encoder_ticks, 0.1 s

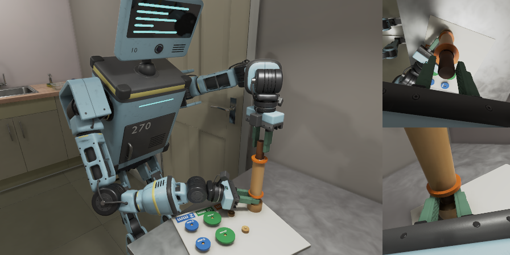R joints 52 7 -46 90 -153 24 -3, 583 91 56, 66 73 -20, 74 -67 0, 25. L joints 134 16 -100 69 -72 93 127, 586 94 258, 0 1 -100, 97 -25 0, 36. Torso joints 414. Base. Camera 915 -541 580, -67 65 -35, 70 71 -1
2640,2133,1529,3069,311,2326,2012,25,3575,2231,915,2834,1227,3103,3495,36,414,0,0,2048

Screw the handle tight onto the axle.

2640,2133,1529,3069,311,2326,2013,19,3565,2233,933,2835,1211,3112,3306,22,414,0,0,2048
